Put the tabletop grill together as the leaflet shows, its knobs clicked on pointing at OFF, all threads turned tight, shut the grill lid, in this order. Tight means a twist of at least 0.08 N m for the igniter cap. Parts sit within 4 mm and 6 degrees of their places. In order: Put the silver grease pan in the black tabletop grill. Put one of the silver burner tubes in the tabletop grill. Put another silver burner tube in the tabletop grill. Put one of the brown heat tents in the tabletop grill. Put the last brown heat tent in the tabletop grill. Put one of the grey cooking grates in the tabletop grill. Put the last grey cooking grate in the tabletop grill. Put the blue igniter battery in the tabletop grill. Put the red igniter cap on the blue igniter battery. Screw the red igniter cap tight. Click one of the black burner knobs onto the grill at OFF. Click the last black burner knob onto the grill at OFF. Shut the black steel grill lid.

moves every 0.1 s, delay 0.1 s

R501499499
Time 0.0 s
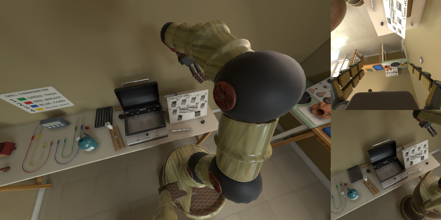C557 R549604385568573507493497600132e534530282

R502501499
R502506499e499508504
R502514499e499517503
R501521498e499523503
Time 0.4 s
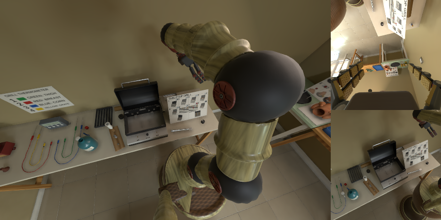C557 R549605385568573507493497600132e534531283

R501525499e499524504
R501525499e499523504
R501522499e499522504
R501519499e499521503
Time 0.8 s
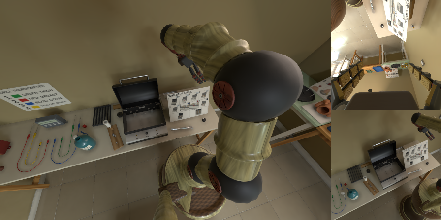C557 R549606385568573507493498600132e534531283

R502518498e499521503
R502519498e499521503
R501518499e499521503
R501519499e499521504
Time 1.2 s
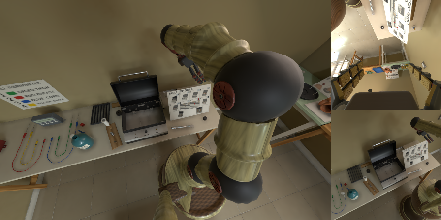C557 R549606385568573507493497600132e534530283

R501519499e499521504
R501516499e499521503
R501510499e499518502
hold
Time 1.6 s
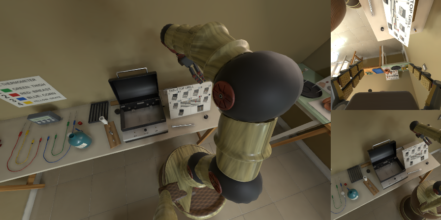C557 R549605385568573507493498600132e534530283

hold
hold
hold
hold
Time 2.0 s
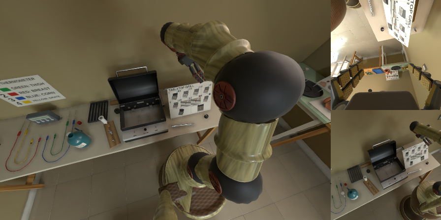C557 R549604385568573507493497600132e534531283

B501500500
B508499500
B517497500
B522496500
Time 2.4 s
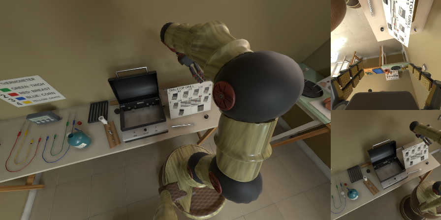C557 R549604385568573507493497600132e534531284

B522496500
B515497500
hold
hold
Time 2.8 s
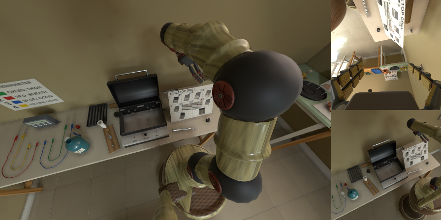C557 R549605384568573506493498600132e534531280

hold
hold
hold
hold
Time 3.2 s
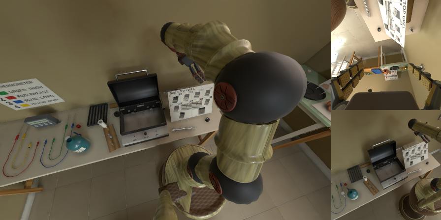C557 R549604385568573507493497600132e534531283

hold
hold
hold
hold
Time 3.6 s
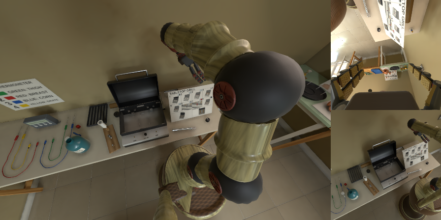C557 R549604385568573507493498600132e534531282

R498510506506505505460
R494522514513511509460
R491532519519517514460
R489536522522521517500
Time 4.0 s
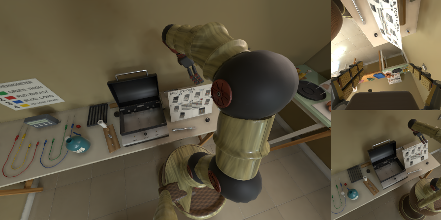C557 R547610389562578509504485599131e534531284

R488538522522523518460
R488538523521524518460
R487538524520525519460
R487538524518526519460
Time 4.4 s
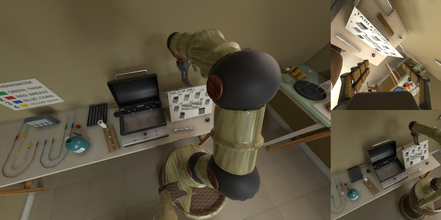C557 R542627399546588515544463582100e534534290

R486538524516527518460
R486536525515528518460
R486536525514529517460
R487534525512530517460
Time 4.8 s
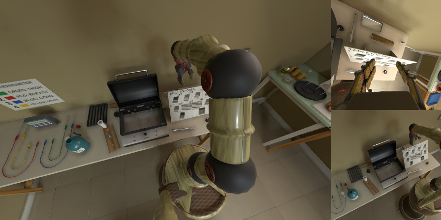C557 R536643409529593520580464548064e533539298

R487534524510531516465
R487532525509531515500
R486532525508532514500
R486530525507533513500
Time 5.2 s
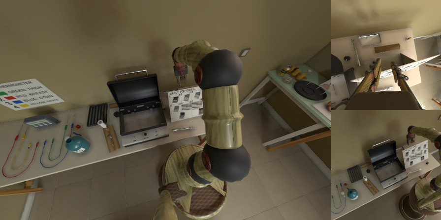C557 R530658420518596522598481502027e533545309

R486528526505533512500
R486527526504533510500
R486526526503534508500
R486523525502534506500
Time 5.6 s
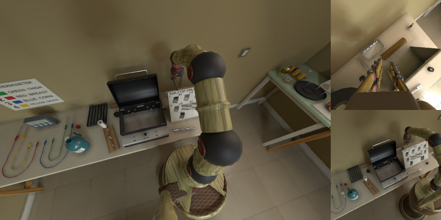C557 R524671431514597519589497455024e531554323

R486521525501534503500
R486522524501534501500
R487530523501533500500
R489540521501531499500
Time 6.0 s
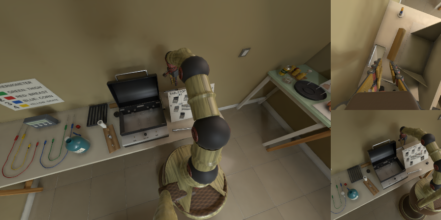C557 R518681441518598512556500417024e526566337

R492551517501524498500
R495557511502516498500
R498555505502509499500
R499548501
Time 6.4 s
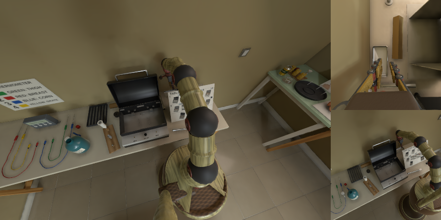C557 R515704447523597506528499404024e521585350

R500537499
R500527498501500500500
R500513499
hold
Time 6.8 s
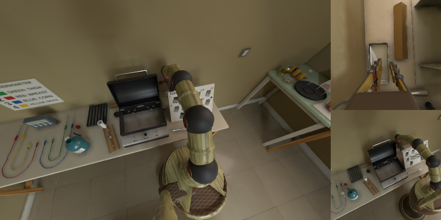C557 R514718448524597506526499403024e519596355

hold
R501498498
R501500498
R503510496
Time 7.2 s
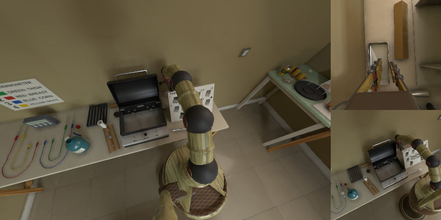C557 R514719448524597506526500403024e519597355

R504520494
R504523492
R503517495
R503509496
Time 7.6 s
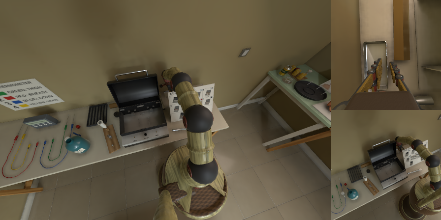C557 R515727446524597506526500403024e519600356

R502502497
hold
R500498499500500501476
hold
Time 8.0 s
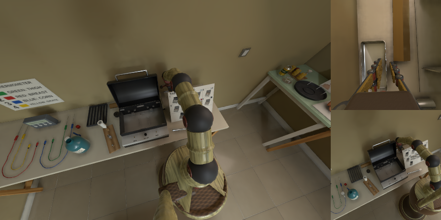C557 R516729446523597506526500403024e520601356

hold
hold
hold
hold
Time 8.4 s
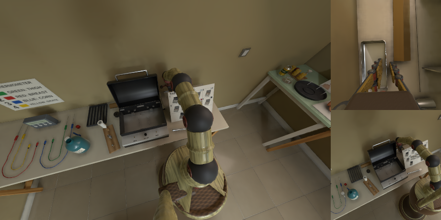C557 R516729446523597506526500403020e520601356

hold
hold
hold
hold
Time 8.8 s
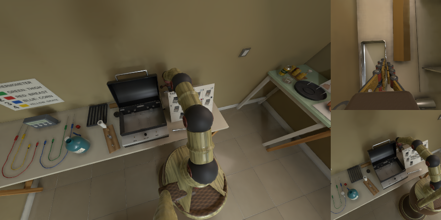C557 R516729446523597506526500403002e520601356

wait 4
R501496498
hold
hold
hold
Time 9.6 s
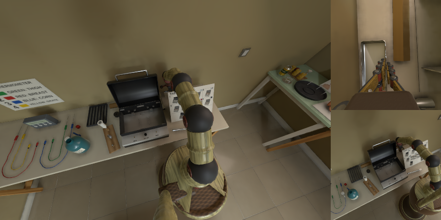C557 R516728445523597506526500403002e520600356

hold
R500482498
R501465498
R500447499
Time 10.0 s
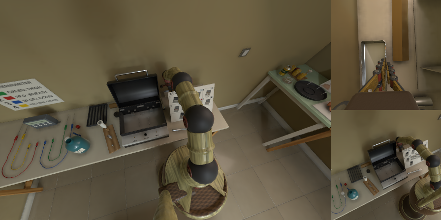C557 R516724445523597506526500403002e520599355

R501440498
R501435498500499500500
R501436495
R501437491499498500500
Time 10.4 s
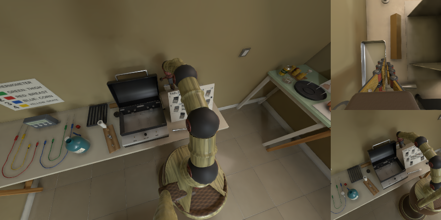C557 R516700445522597507527501404002e521584350

R502438485499496500500
R503441476499494501500
R504445467498492501500
R505451458498489501500
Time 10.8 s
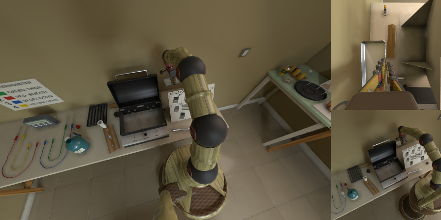C557 R517676437521597509533501406002e524568339

R503457452498487502500
R501462448498486502500
R498464447498485502500
R492469446497483501500
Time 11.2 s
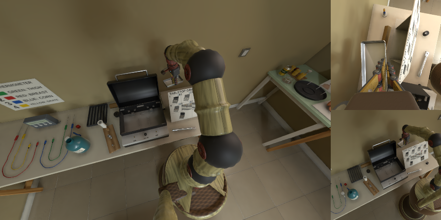C557 R518659418517598511551501414002e528550319

R486474445497481501500
R479482445498480501500
R473489445498479501500
R466500448498478501500
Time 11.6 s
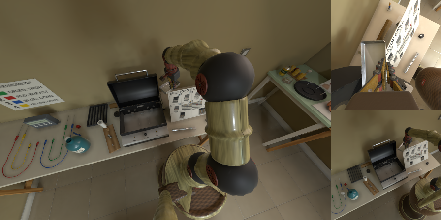C557 R511650396512598514572501431002e530540297

R461509454498478501500
R457517460499477501500
R455521464499477501500
R453524467500476501500
